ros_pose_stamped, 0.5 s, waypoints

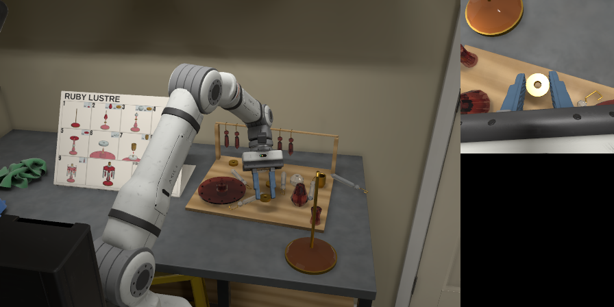R 528 -225 889, -63 -19 -76, -28 96 0, 31. Camera -516 -348 1607, 85 18 -49, 20 -98 -2
pose: {position: {x: 0.5281, y: -0.2250, z: 0.8892}, orientation: {x: 0.135, y: -0.927, z: 0.050, w: 0.346}}
gripper: {position: 0.0312}

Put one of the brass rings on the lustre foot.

pose: {position: {x: 0.4958, y: -0.2462, z: 0.9501}, orientation: {x: -0.178, y: -0.924, z: -0.068, w: 0.332}}
gripper: {position: 0.0007}
